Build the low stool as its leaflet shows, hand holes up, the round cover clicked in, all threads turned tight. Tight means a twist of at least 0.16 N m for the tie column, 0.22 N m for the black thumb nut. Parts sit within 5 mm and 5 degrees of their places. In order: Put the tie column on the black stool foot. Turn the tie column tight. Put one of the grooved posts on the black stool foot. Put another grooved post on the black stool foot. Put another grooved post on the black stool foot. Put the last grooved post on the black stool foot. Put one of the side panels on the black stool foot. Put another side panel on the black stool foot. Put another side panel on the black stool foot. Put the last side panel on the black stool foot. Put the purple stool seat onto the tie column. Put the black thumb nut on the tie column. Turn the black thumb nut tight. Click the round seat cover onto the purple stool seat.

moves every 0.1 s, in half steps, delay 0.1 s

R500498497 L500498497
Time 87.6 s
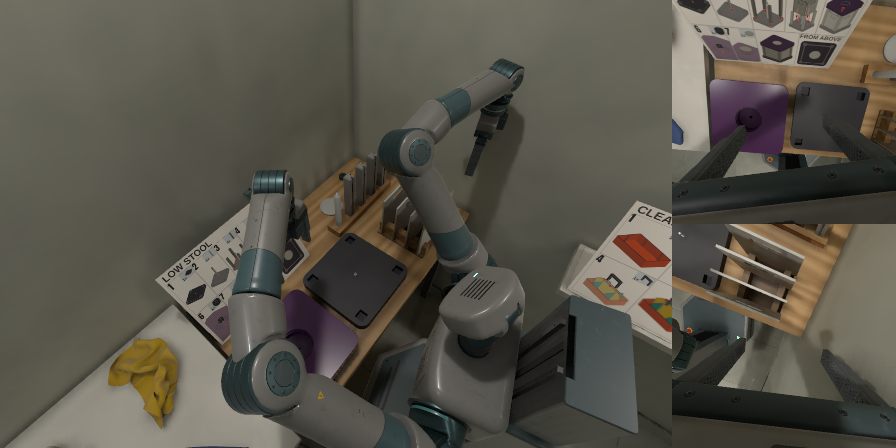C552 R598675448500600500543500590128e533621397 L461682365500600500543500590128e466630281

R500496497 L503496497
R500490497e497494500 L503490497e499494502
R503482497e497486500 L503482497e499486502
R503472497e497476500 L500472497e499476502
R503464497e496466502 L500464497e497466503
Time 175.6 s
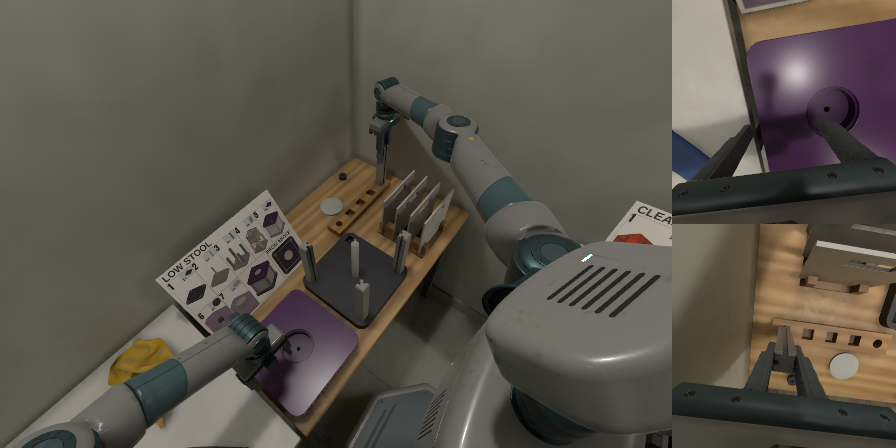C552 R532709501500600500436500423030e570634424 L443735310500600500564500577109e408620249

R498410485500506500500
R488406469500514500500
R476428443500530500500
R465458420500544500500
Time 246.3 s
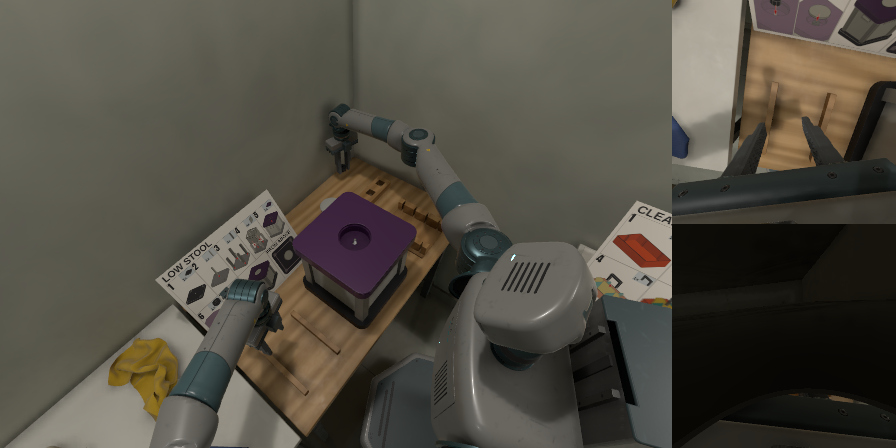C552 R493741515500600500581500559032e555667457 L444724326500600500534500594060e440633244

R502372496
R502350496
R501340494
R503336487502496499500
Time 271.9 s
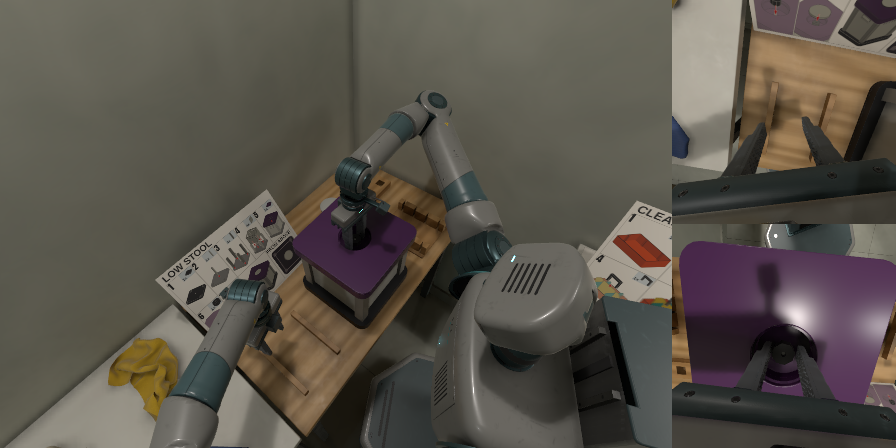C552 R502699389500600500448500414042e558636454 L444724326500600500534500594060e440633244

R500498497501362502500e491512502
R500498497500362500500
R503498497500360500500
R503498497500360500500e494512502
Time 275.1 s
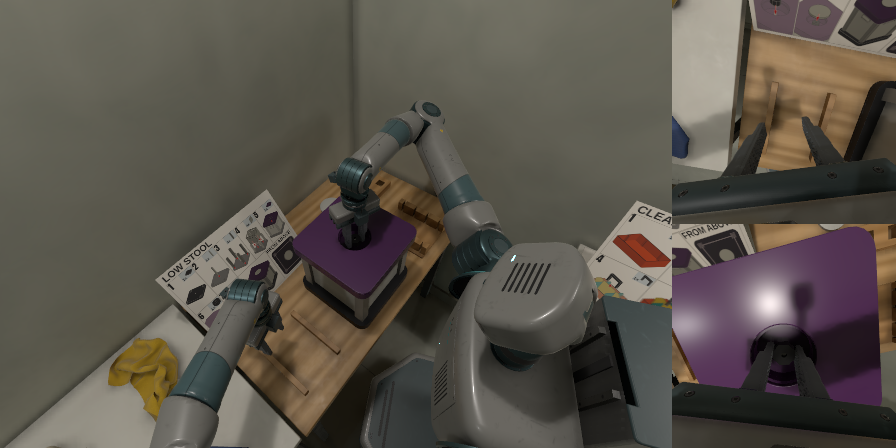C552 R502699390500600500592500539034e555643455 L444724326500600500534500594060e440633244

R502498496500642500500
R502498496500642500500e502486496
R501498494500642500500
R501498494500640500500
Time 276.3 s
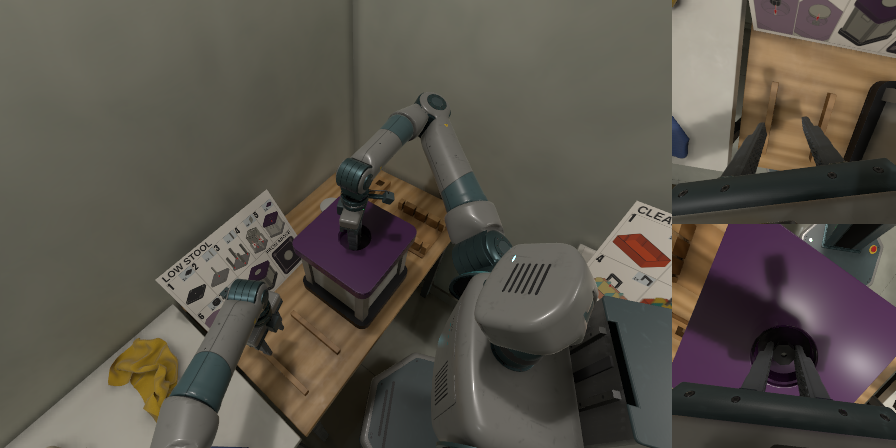C552 R503699389500600500454500411034e558636453 L444724326500600500534500594060e440634244

R500498497498642501500
R500498497498642501500
R500498497500640500500e505484496
R500498497500640500500
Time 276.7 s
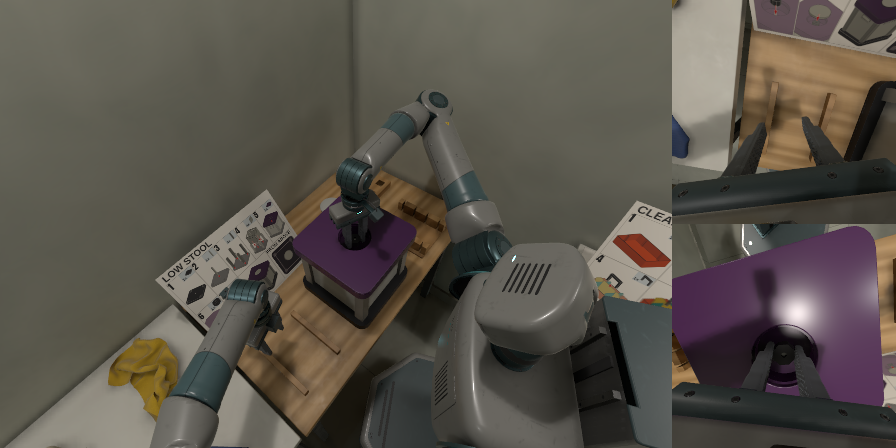C552 R502699389500600500408500462034e558634453 L444724326500600500534500594060e440633244

R500498497500632500500
R500498497500596500500
R500498497500554500500
hold
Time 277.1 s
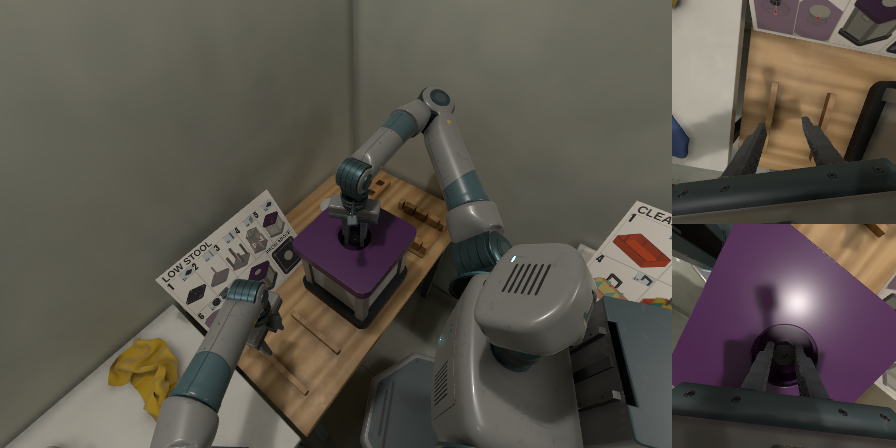C552 R502699389500600500404500527034e559632453 L444724326500600500534500594060e440634244

hold
hold
hold
R500498497500500500510
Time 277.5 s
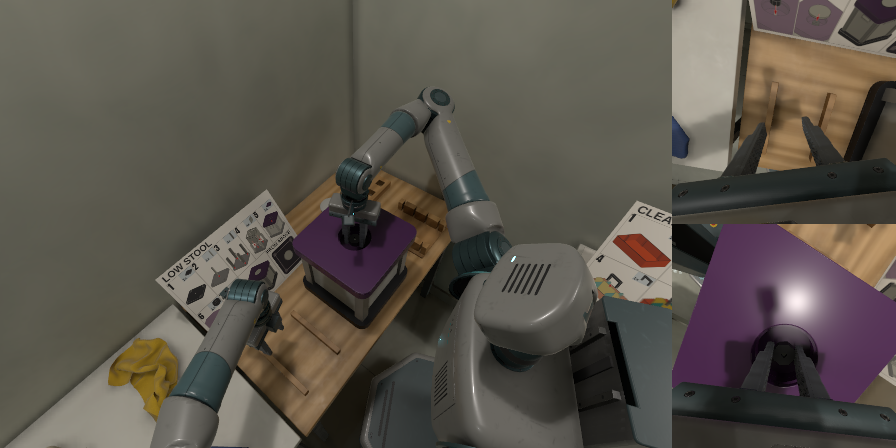C552 R502699389500600500405500532034e559632452 L444724326500600500534500594060e440634244

R500498497500500500508
hold
hold
R503498497500478500500
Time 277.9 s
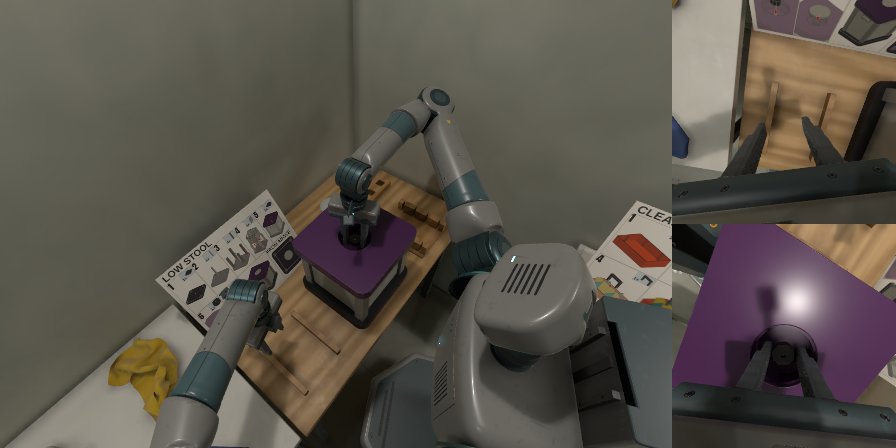C552 R502699389500600500405500532042e559632452 L444724326500600500534500594060e440634244

R503498497498436501500e500504500
R502498496498396501500
R500498497500372500500
R502498499501364502500
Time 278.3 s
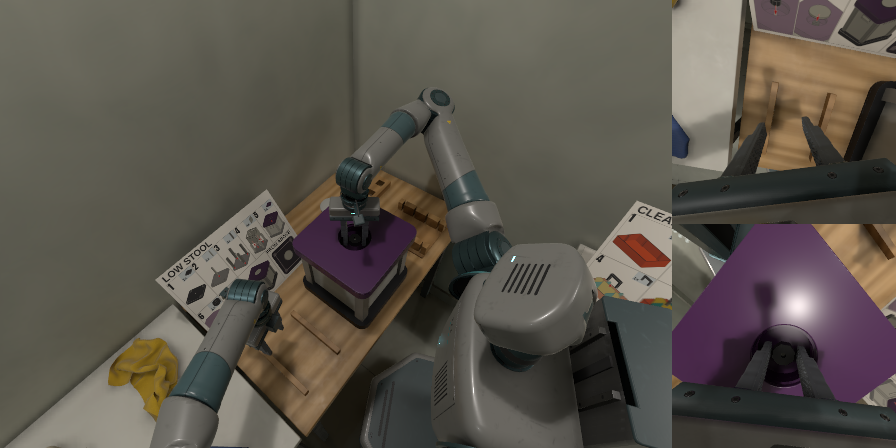C552 R502699389500600499401500487042e559633453 L444724326500600500534500594060e440634244

R500498497501362502500e493514503
R503498497500362500500
R503498497500360500500
R502498499500360500500e494512502
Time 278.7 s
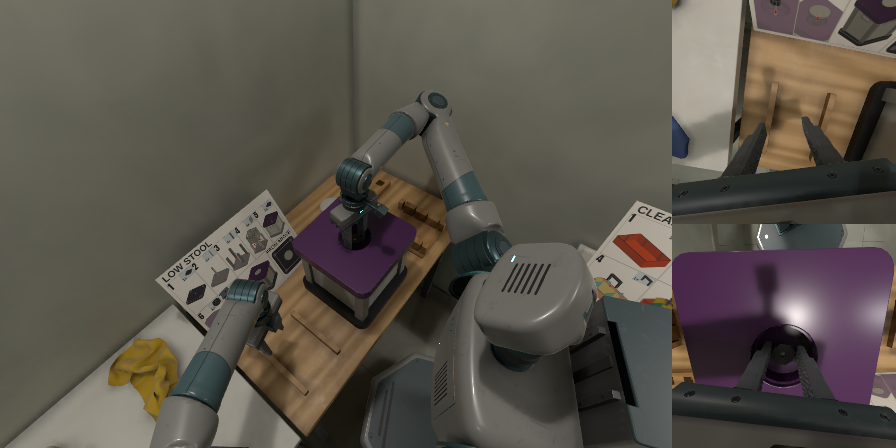C552 R502699389500600500439500421042e558636453 L444724326500600500534500594060e440633244

R500498497500360500500
R500498497500360500500
R502498496500360500500e493514503
R502498499498362501500
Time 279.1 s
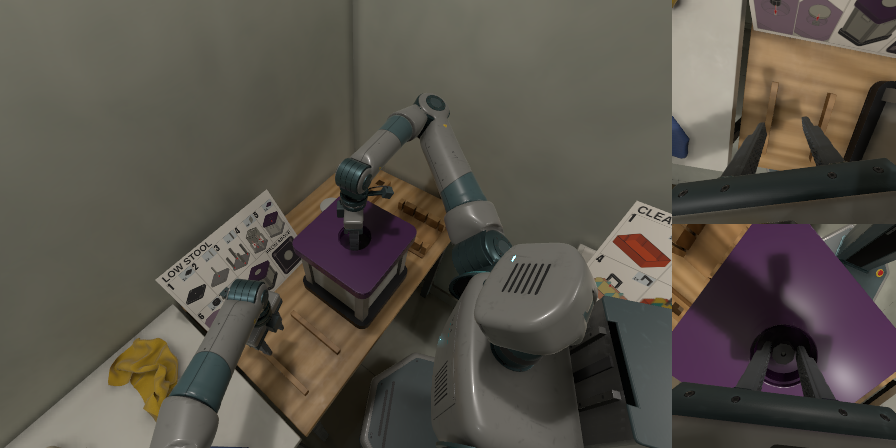C552 R502699389500600500513500401042e557638454 L444724326500600500534500594060e440633244

R502498499500362500500
R502498499500362500500e494512502
R502498499500360500500
R500498497500360500500
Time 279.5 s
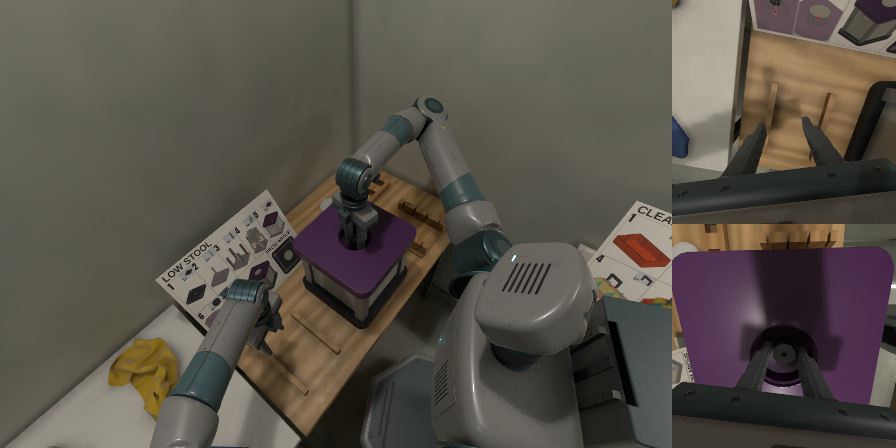C552 R502699389500600500573500431042e556639454 L444724326500600500534500594060e440633244

R502498496500360500500e493510501
R500498497500360500500
R502498499500360500500
R502498499500360500500
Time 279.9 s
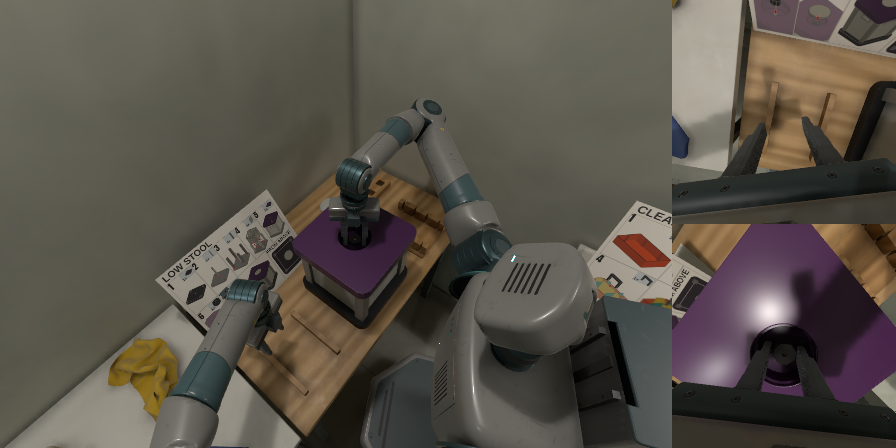C552 R502699389500600500599500513042e555642454 L444724326500600500534500594060e440633244

R502498499500362500500e496510501
R502498496500362500500
R502498496500362500500
R502498496500384500500
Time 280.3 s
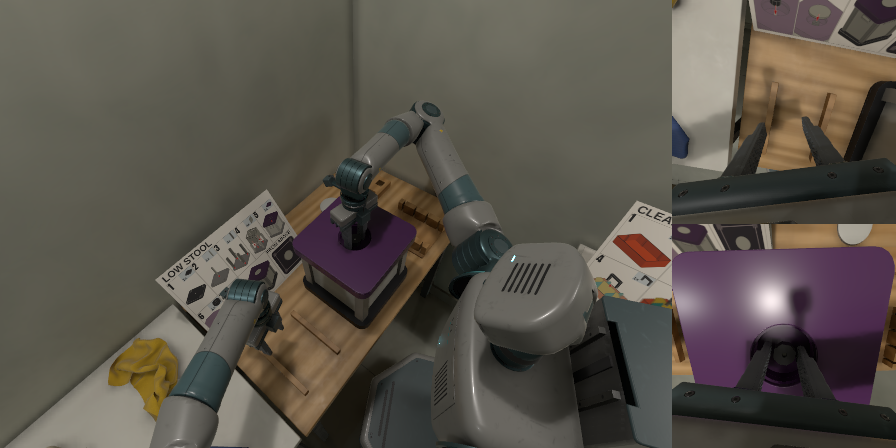C552 R502699389500600500569500573042e555643455 L444724326500600500534500594060e440633244

R502498499500426500500
R502498499500464500500
hold
hold
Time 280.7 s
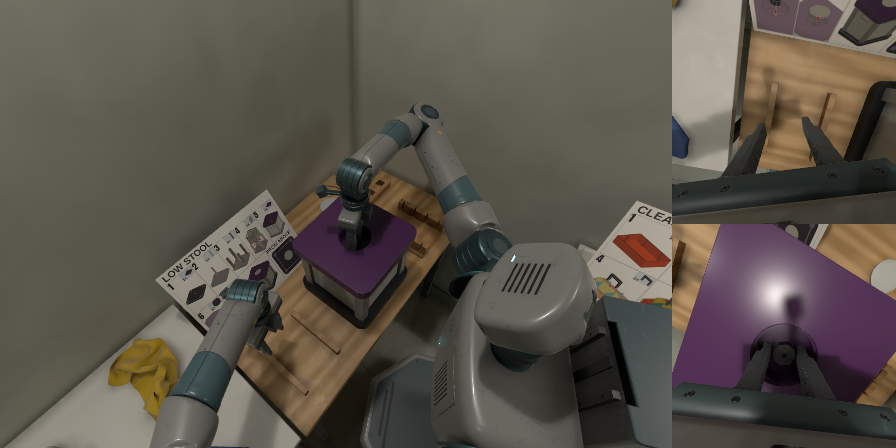C552 R502699389500600500533500594042e555645455 L444724326500600500534500594060e440633244

hold
R500498497500500500460
R500498497500500500460
R500498497500500500465
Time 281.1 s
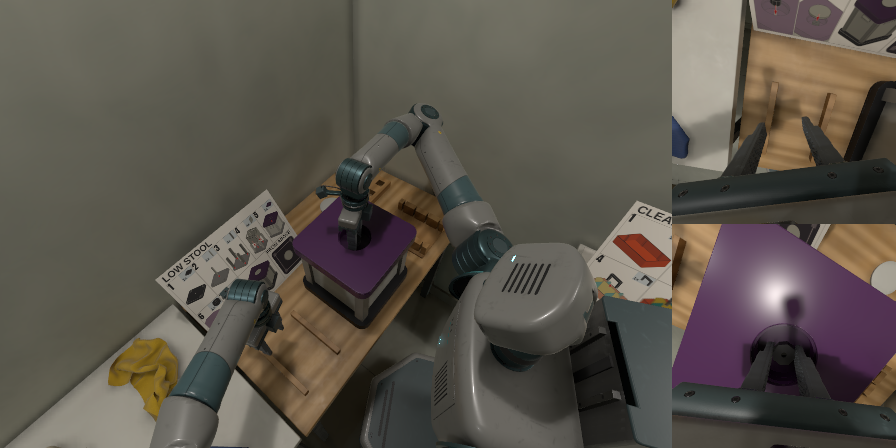C552 R502699390500600500532500595034e554645455 L444724326500600500534500594060e440633244

hold
R500498497501508502500
R502498496501544502500e502492499
R500498497500586500500
R500498497500620500500
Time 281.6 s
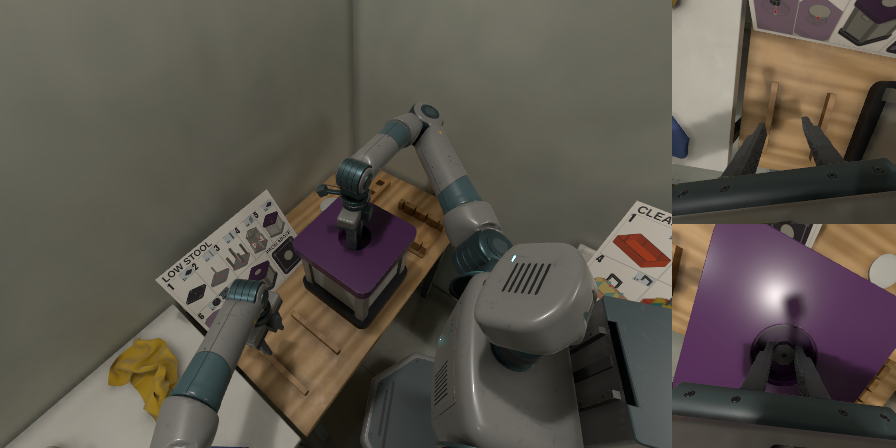C552 R502699390500600500550500587034e555644455 L444724326500600500534500594060e440634244

R500498497502634499500e502486499
R502498496502638499500
R502498496502640499500
R502498496502640499500e502484499
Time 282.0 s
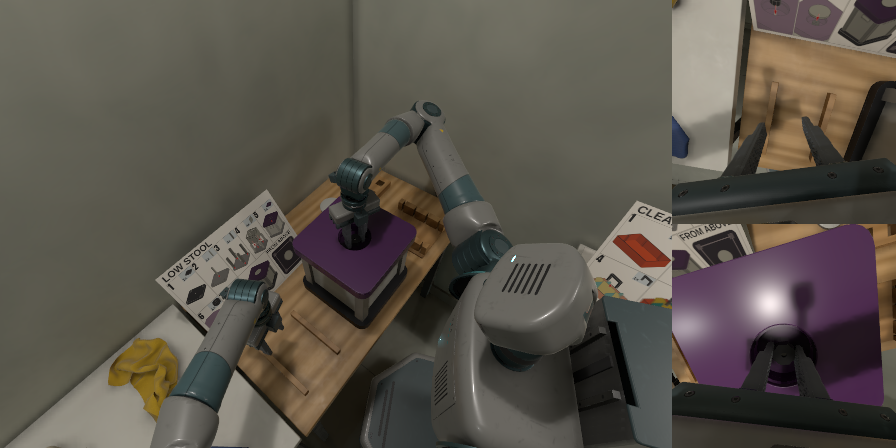C552 R502699390500600500593500538034e555643455 L444724326500600500534500594060e440634244

R502498496502640499500
R502498496502640499500
R502498496500642500500e503486497
R500498497499642498500
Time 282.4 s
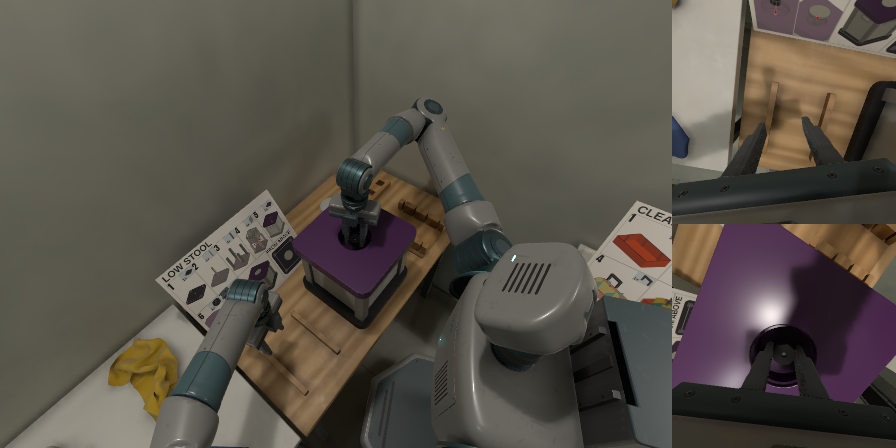C552 R502700390500600500592500461034e556641454 L444724326500600500534500594060e440633244

R500498497499640498500
R502498496499640498500e503488497
R501498494499640498500
R499498496500640500500
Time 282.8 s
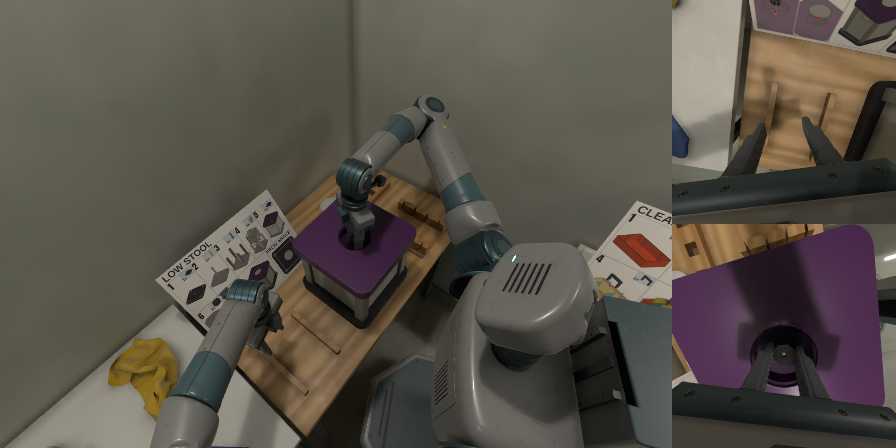C552 R502700390500600500527500404034e557638454 L444724326500600500534500594060e440633244

R499498496500640500500e503486497
R499498496500640500500
R499498496500642500500
R500498497498642501500e507486497
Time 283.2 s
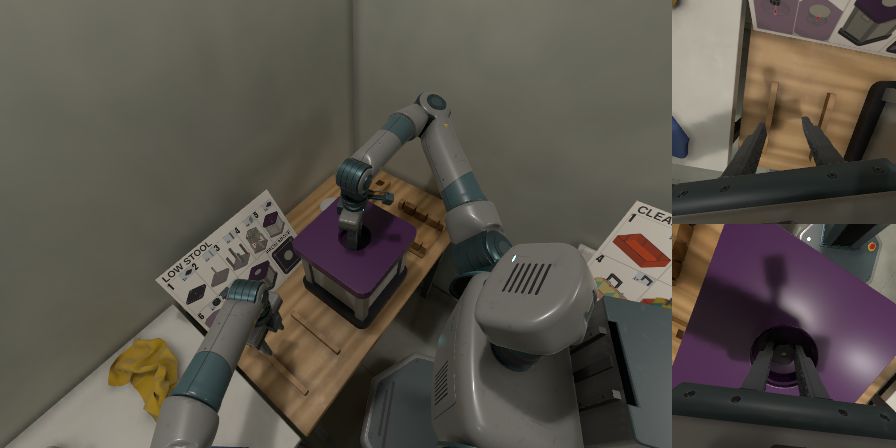C552 R502700390500600500451500413034e558636453 L444724326500600500534500594060e440634244

R500498497498642501500
R500498497500640500500
R500498497500634500500
R500498497500598500500
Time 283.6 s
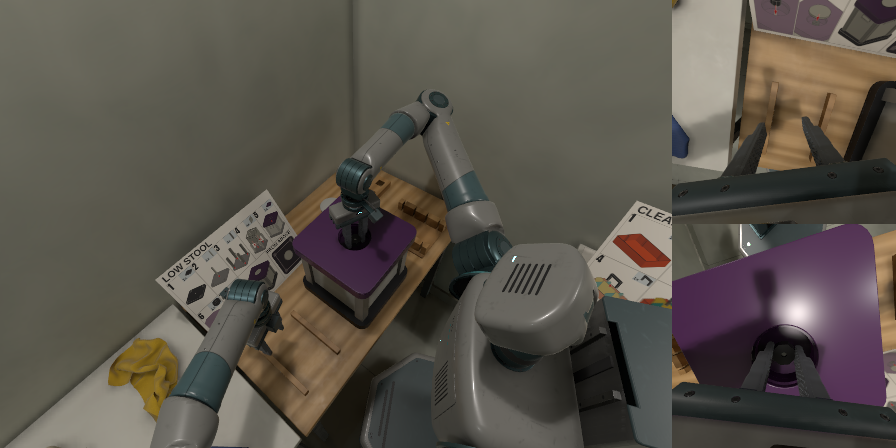C552 R502700389500600500407500464034e558634453 L444724326500600500534500594060e440634244

Re502492499
hold
hold
hold
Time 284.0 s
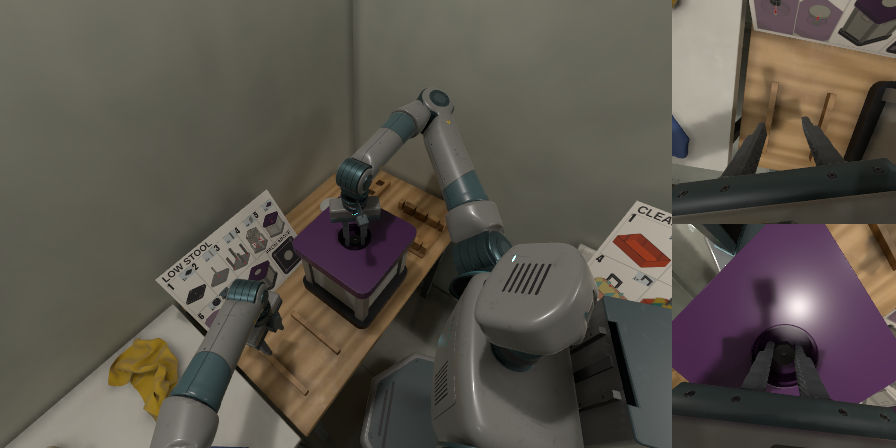C552 R502700389500600500400500496034e559633453 L444724326500600500534500594060e440633244

hold
R500498497500518500500
R500498497500530500500
R500498497500530500500
hold
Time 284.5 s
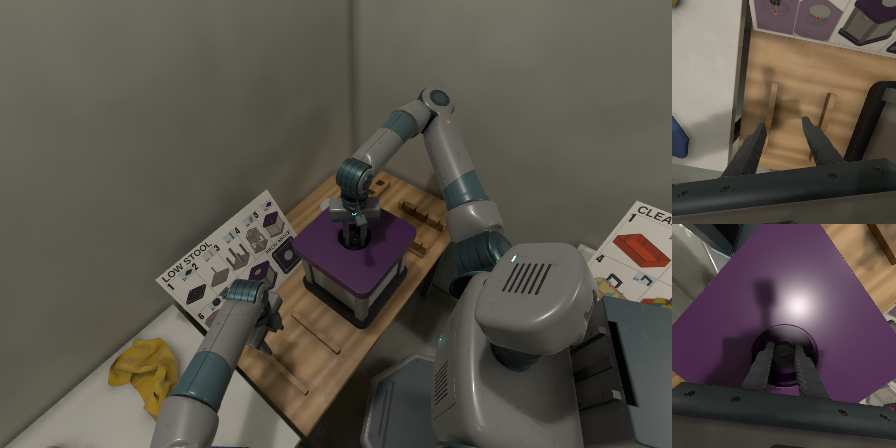C552 R502700389500600500400500502034e559632453 L444724326500600500534500594060e440633244

hold
hold
hold
R500498497500502500514
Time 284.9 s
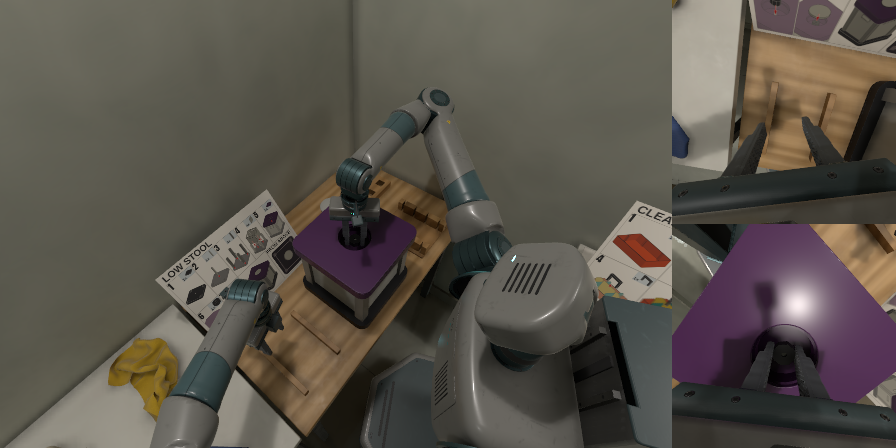C552 R502700389500600500400500510034e559632453 L444724326500600500534500594060e440633244

hold
hold
hold
R503494497
R503476497
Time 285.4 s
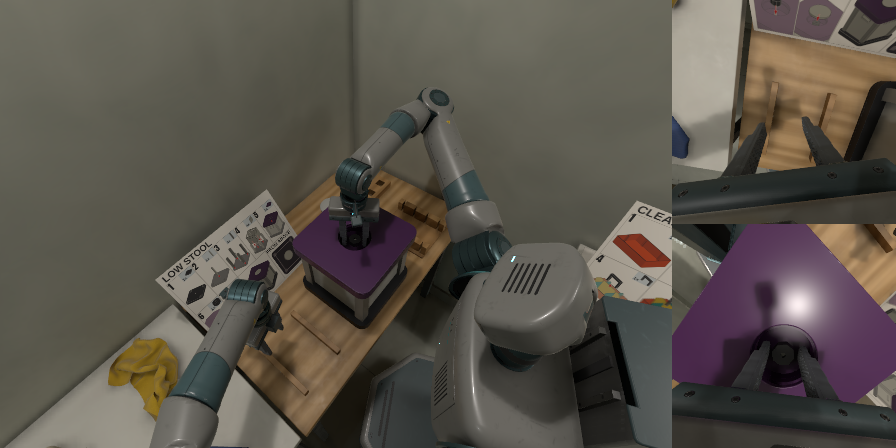C552 R502700389500600500401500510048e559632453 L444724326500600500534500594060e440633244

R501454502500500500504
R494432521
R486424547500500500514
R478442584500502500500e540508509
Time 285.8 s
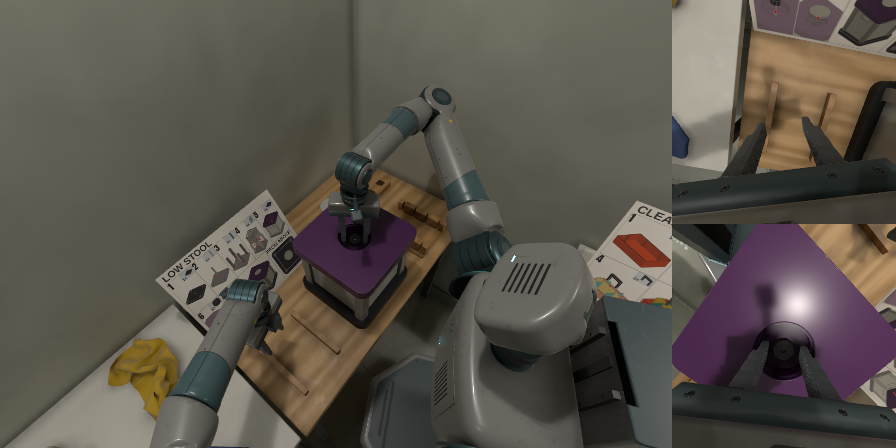C552 R502692391500600500401500510062e561631453 L444724326500600500534500594060e440633244

R471466616501504502509
R467488637
R466496646501504502509
R464500647
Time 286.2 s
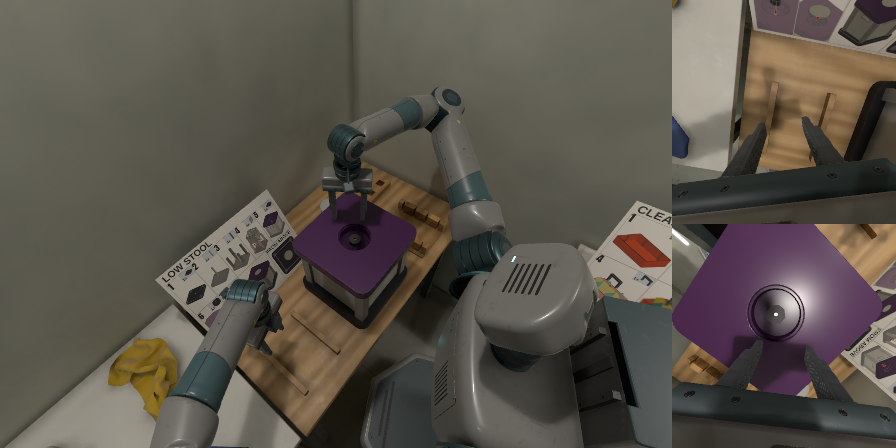C552 R497687410500600499401500512080e569636455 L444724326500600500534500594060e440633244

R464500647503504500509
R464500647e503514503
R464500650503504500509e496506501
R464500650
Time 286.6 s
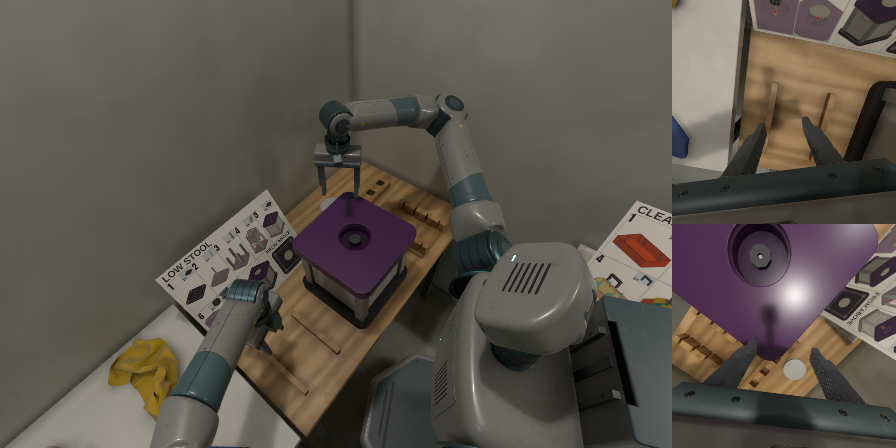C552 R491687430500600498401500513089e571639456 L444724326500600500534500594060e440633244

R464502650503504500508
R465516644
R465534639504504499505
R470566619
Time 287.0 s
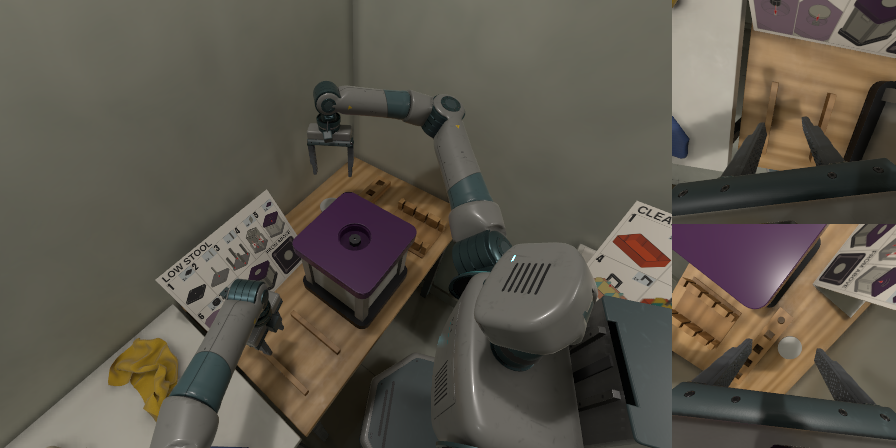C552 R484688458500600498401500515111e567640456 L444724326500600500534500594060e440633244

R477596598e473524501
R484624567e485534504
R492640538504500502500e492540506
R498650517
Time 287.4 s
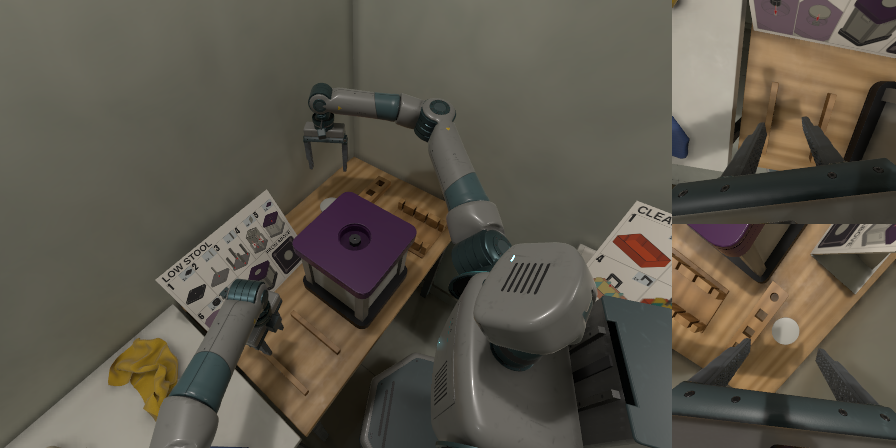C552 R480704473501600498401501516111e563645456 L444724326500600500534500594060e440633244

R501652504
R503648500
R500638497
R502616499
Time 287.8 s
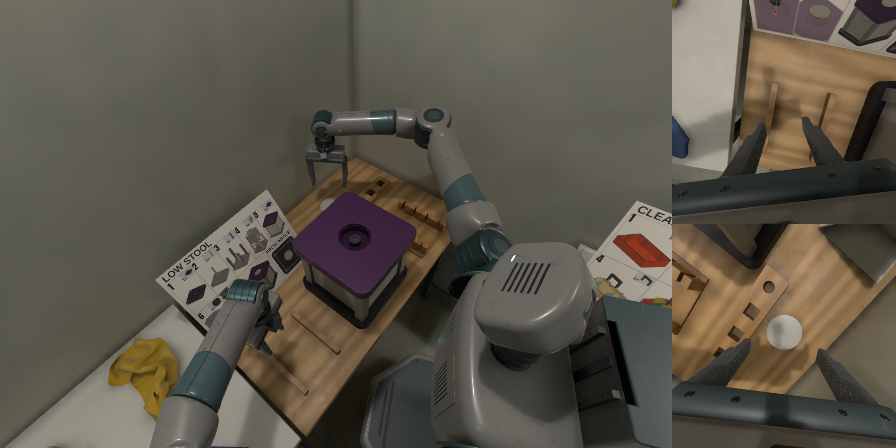C552 R480728474501600499401501516111e563653457 L444724326500600500534500594060e440633244

R503590497
R503556497
hold
hold
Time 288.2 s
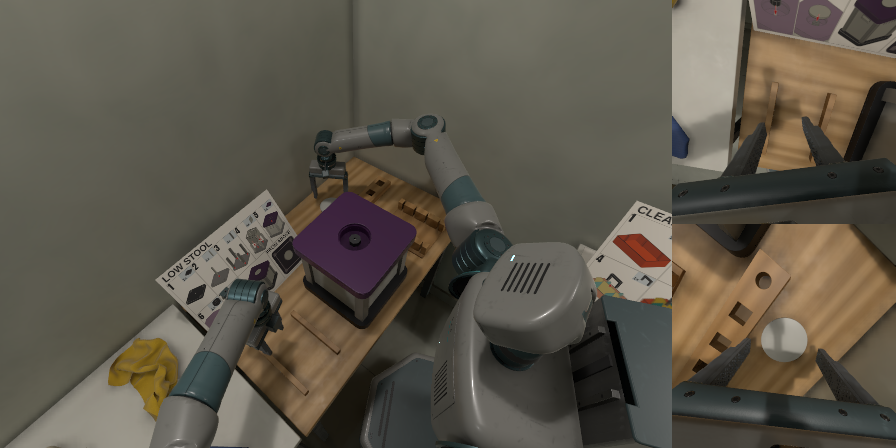C552 R480742474500600500401500516111e562656458 L444724326500600500534500594060e440633244

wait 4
R500496497
hold
hold
R500516497e486502499
R500538497e483508498
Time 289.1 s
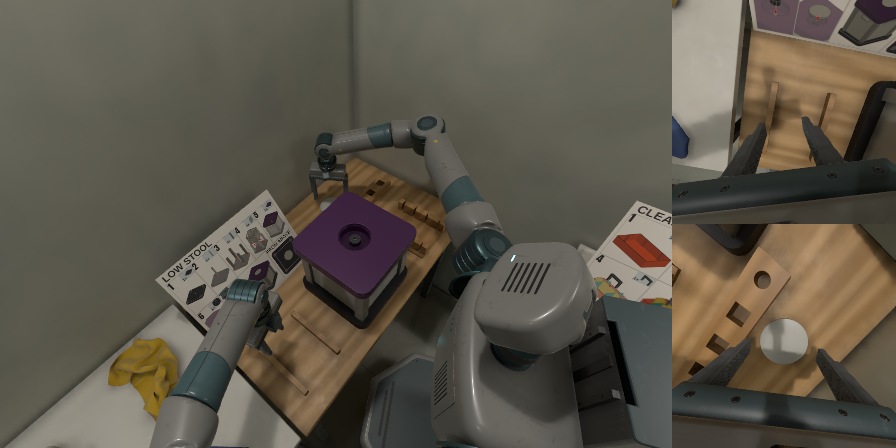C552 R480744474500600500401500516111e562657458 L444724326500600500534500594060e440633244

R500556497e478512498
R500560497
R502544496
hold
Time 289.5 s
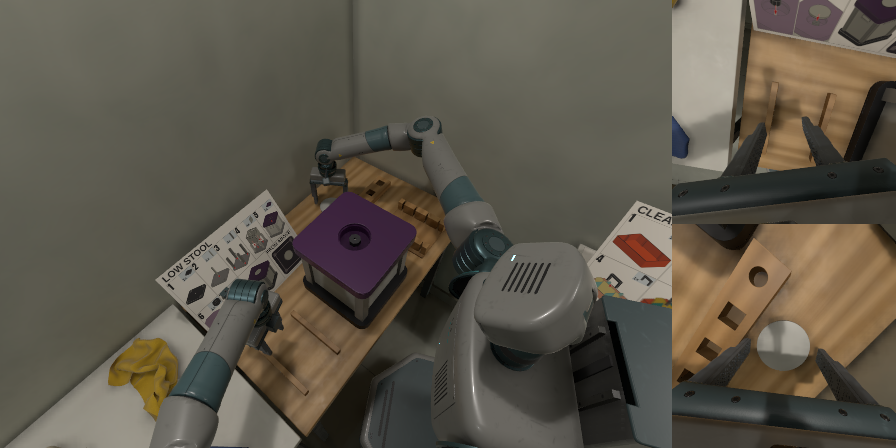C552 R480752474500600499401500516111e559659457 L444724326500600500534500594060e440633244

hold
hold
R502498499
R502498499500500500460
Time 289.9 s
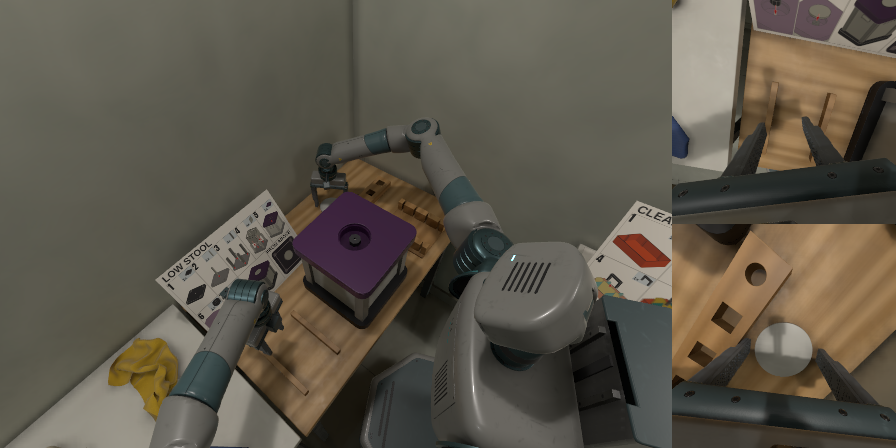C552 R480754474500600500401500516111e559659457 L444724326500600500534500594060e440633244

R502498499500500500460
R500496497500500500460
R500496497501500502490
R500484497501500502490
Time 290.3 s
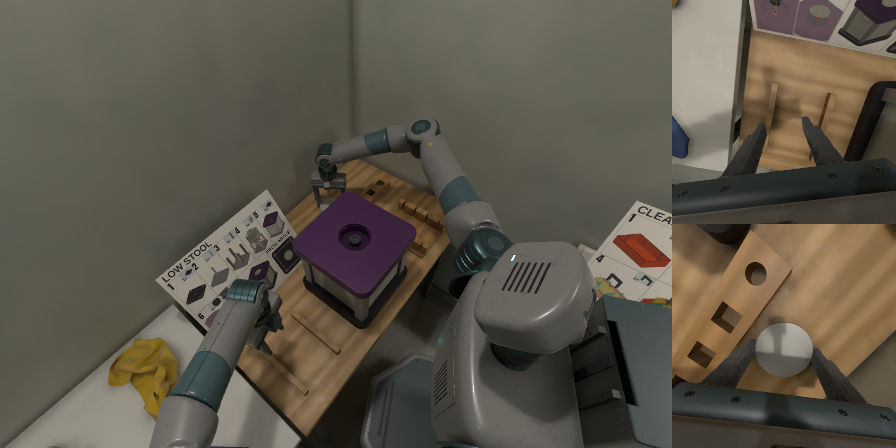C552 R480755474500600499401500516092e559659457 L444724326500600500534500594060e440633244

R502462499500500500490
R502442499500500500500
R502430499
R503440497
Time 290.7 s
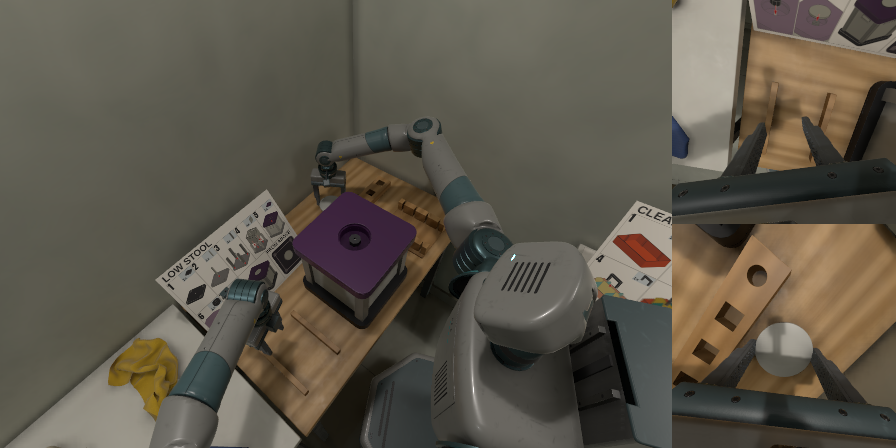C552 R480750474500600500401500516092e561658457 L444724326500600500534500594060e440633244

R502460496
hold
R500492497
hold
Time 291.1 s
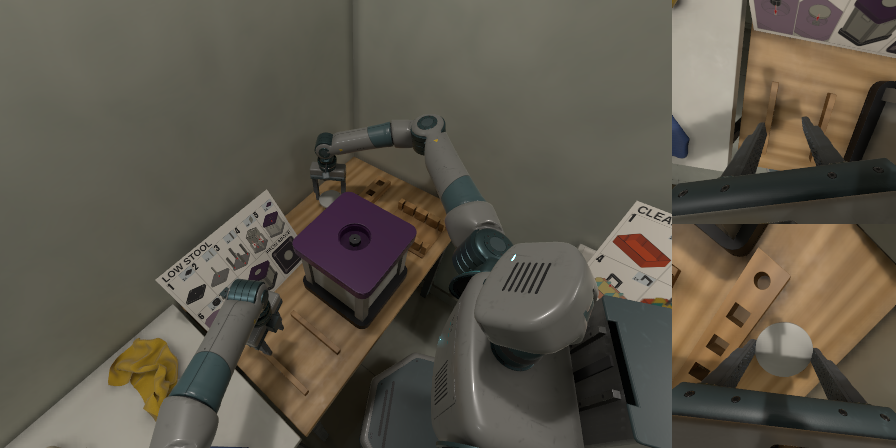C552 R480743474500600500401500516092e562656458 L444724326500600500534500594060e440633244

hold
R502474499
R502448499
R500410497
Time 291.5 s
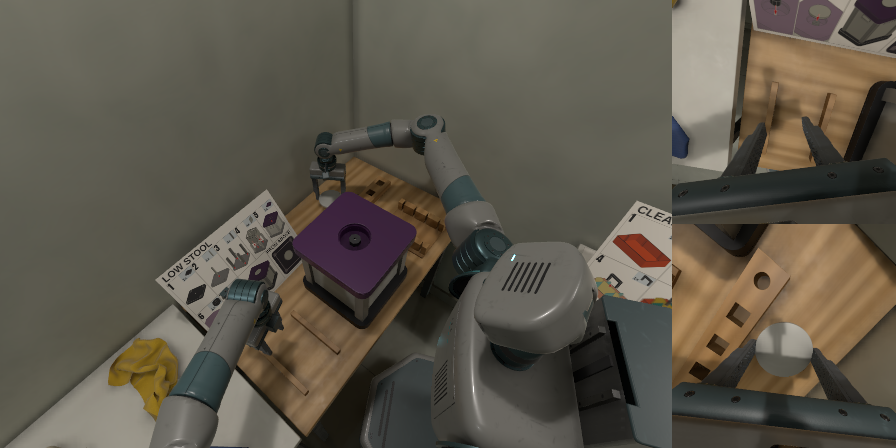C552 R480742474500600500401500516092e562656458 L444724326500600500534500594060e440633244

R502382496e505462496
R502360496
R502350496
R503344495
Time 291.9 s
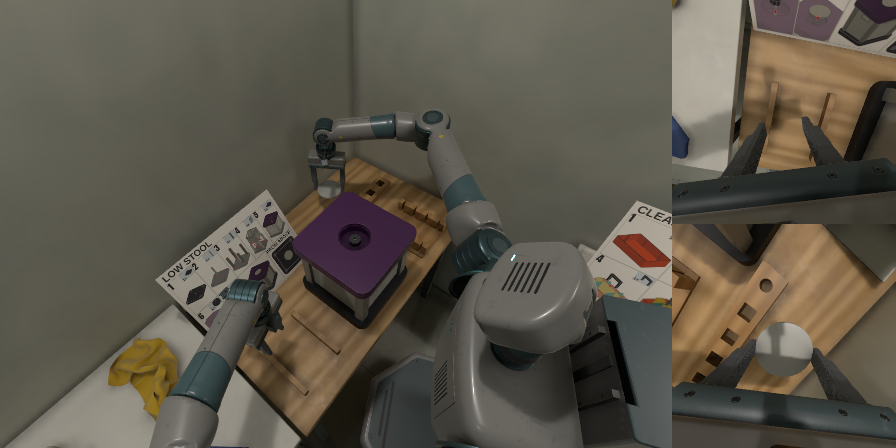C552 R480723474499600500401499516092e564649457 L444724326500600500534500594060e440633244

R504344489
R509352467
R516364441e498452491
R526394407e513464494
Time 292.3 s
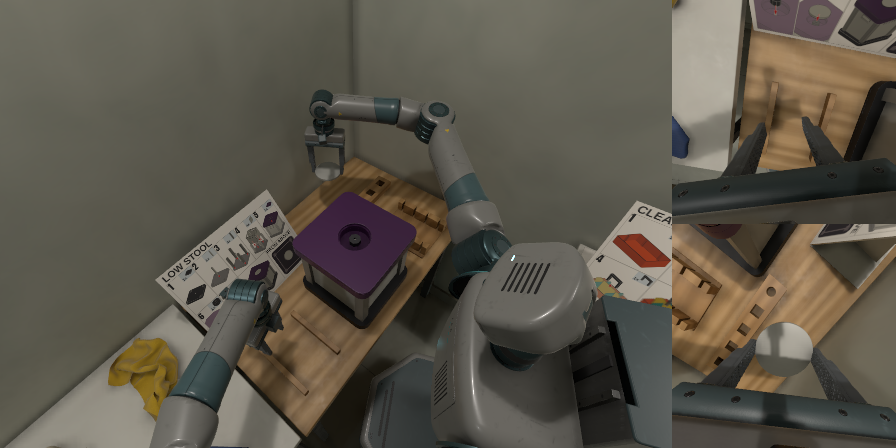C552 R480699472499600500401499516092e565642456 L444724326500600500534500594060e440633244

R533422381e520474496
R537456362e526490500
R540478352e521496501
R542492348e516496500
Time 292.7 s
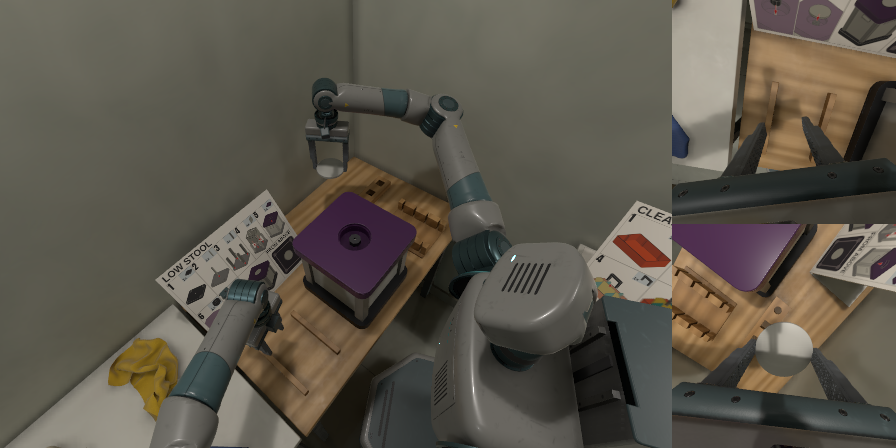C552 R485686453499600501401499516092e569639456 L444724326500600500534500594060e440633244

R541498346e507494499
R542500345e497488497
R542500345e488482494
R541500344e481474492
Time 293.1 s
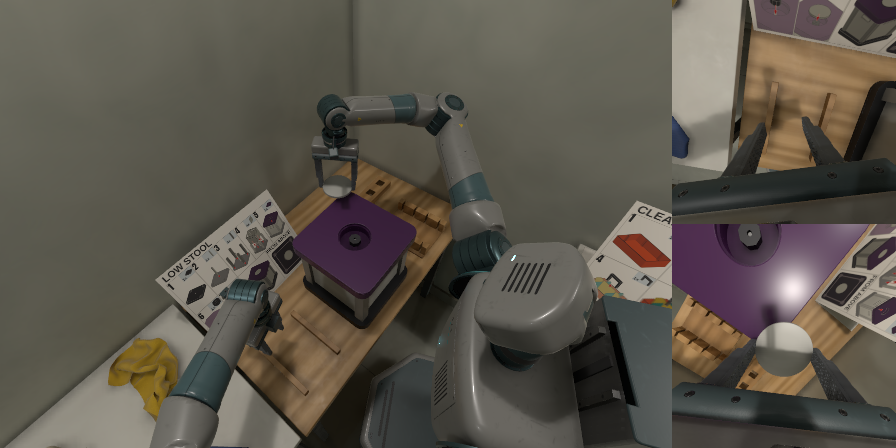C552 R491686429499600501401499516092e570637455 L444724326500600500534500594060e440633244

R541498344
R541500346
R540500352
R535508374
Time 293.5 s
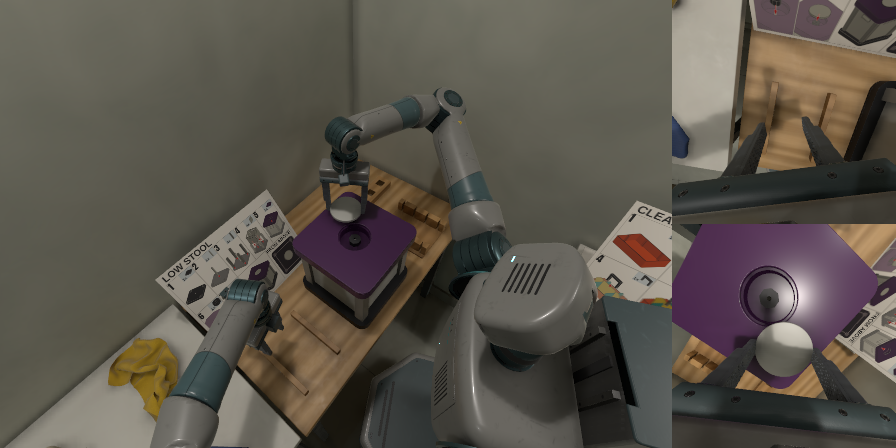C552 R497686408499600501401499516092e567633454 L444724326500600500534500594060e440634244

R527516403
R518516439
hold
hold
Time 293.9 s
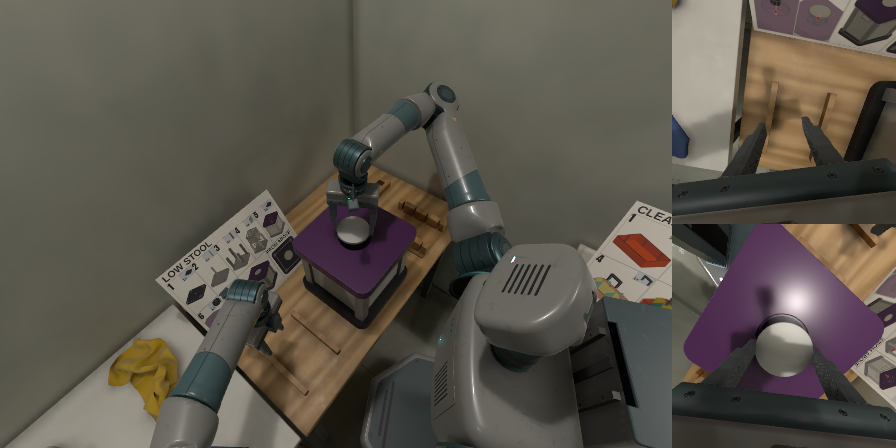C552 R502688391500600501401499516092e560628452 L444724326500600500534500594060e440634244

hold
hold
hold
hold
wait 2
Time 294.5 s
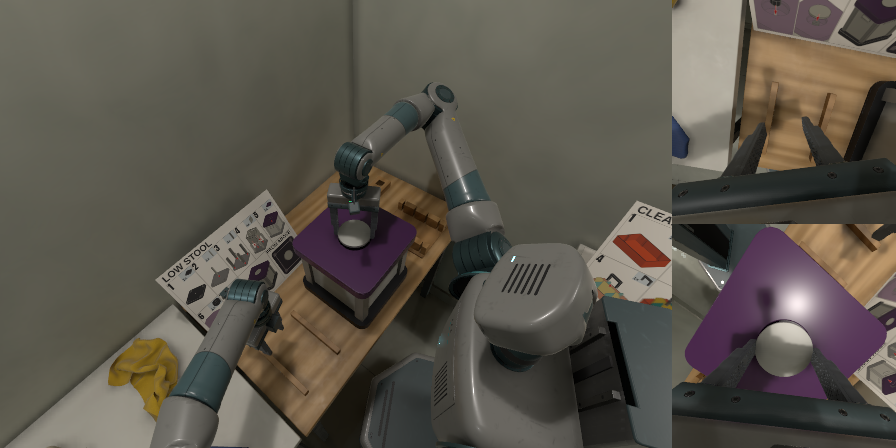C552 R502689390500600500401500516092e560628452 L444724326500600500534500594060e440634244

R502500496
hold
hold
R500498497
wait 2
R502502496
R502508496
